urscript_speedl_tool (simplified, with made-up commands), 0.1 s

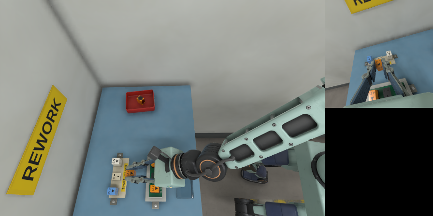R -127 565 84, -80 60 0, 1 1 100, 20. Base. Camera 669, -5 87 50, 100 5 0

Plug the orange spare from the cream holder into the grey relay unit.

speedl(in_tool([-0.125, 0.005, -0.133, 0.00, 0.00, 0.00]), a=5)
rq_move(235)
set_base([0.000, 0.000, 0.00])
